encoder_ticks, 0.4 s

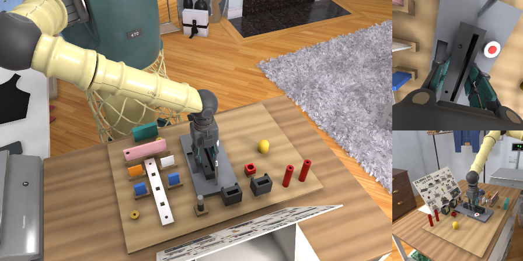R joints 111 21 50 107 -78 -55 -87, 682 -13 56, 0 0 -100, 32 95 0, 40. Torso joints 655. Base. Camera 1250 -379 894, -59 35 -73, 55 83 -4
3310,2292,2617,3263,1161,1424,1060,40,655,0,0,2048

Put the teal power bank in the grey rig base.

3307,2296,2622,3265,1156,1419,1062,51,656,0,0,2048
